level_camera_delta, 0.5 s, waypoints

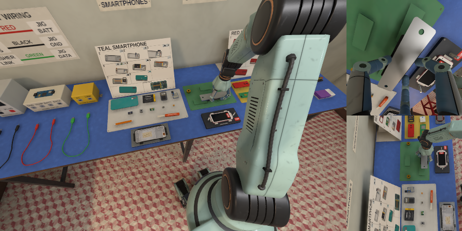R 254 598 510, 0 100 2, 21 2 -98, 54, tips 0 -39 147, 27 20 146, -27 19 146. Camera 1490, 0 85 53, 100 0 0

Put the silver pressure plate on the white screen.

R526504384499499500485t500510498i496493498m504493498
